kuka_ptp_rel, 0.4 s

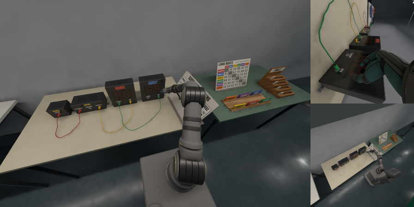R joints 21 49 -6 80 -100 -60 7, 630 -87 159, 71 4 -71, 7 99 13, 18, tips 13 18 104, 13 61 105, 5 36 62. Torso joints 588. Base. Head -14 49. Camera 16 139 758, 64 -16 -76, -24 -97 0

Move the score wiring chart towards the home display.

PTP_REL {A1 2.70, A2 -4.68, A3 1.71, A4 6.61, A5 10.13, A6 3.80, A7 3.04}
GRIP(18.2)
